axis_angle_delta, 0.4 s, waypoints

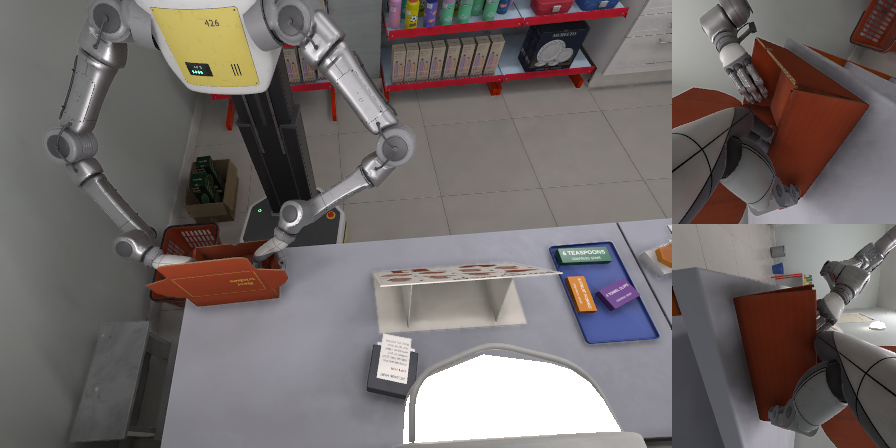R 591 -88 837, 64 40 -65, -41 90 15, 23, tips 15 31 135, 25 69 136, 6 70 135, -11 70 131. L 531 147 843, 60 14 -79, -24 97 0, 29, tips 15 -28 134, 25 -73 136, 7 -74 135, -11 -74 131. Base. Camera 943 476 1886, -51 -13 -85, -13 99 -7

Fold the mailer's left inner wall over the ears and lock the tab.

right position: 0.0 -0.1 -0.6; rotation: 0.09 -1.00 0.00 2.1; gripper: 2.3; thumb: 0.0 0.1 0.0; index: 0.0 0.1 -0.1; middle: 0.0 0.0 0.0; ring: 0.0 0.0 0.0
left position: 0.2 0.4 -0.1; rotation: 0.71 0.07 0.70 1.4; gripper: 2.1; thumb: 0.1 -0.5 0.0; index: 0.0 0.2 0.0; middle: 0.0 0.5 0.0; ring: 0.0 0.5 0.0
